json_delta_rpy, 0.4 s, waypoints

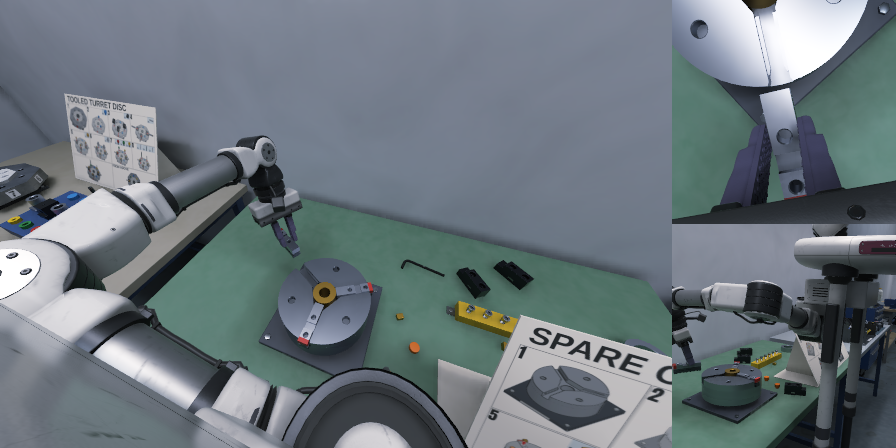R 570 285 179, -14 -26 -96, -87 50 0, 22. Base. Camera 247 29 614, 67 25 -70, 35 -94 0

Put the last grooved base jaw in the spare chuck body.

{"arm": {"position": {"x": 0.8, "y": 0.7, "z": -53.2}, "grip": 0.00}}
